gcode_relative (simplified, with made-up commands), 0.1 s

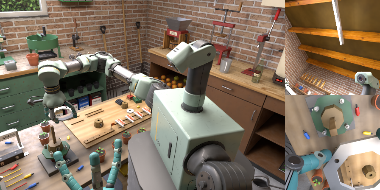R 471 -370 247, 0 -2 -100, -30 -95 2, 91, tips 0 -10 146, 66 37 146, -65 37 146. L 340 116 475, 5 -56 83, -6 82 57, 142, tips 0 82 147, 71 -41 147, -71 -41 147. Base. Camera 340 469 813, -27 -84 -48, -96 28 5

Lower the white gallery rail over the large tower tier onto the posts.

T1 G91 G1 X11.2 Y12.4 Z-13.2 A0.0 B0.0 C0.0 S76.5
T2 G91 G1 X0.1 Y0.4 Z-0.1
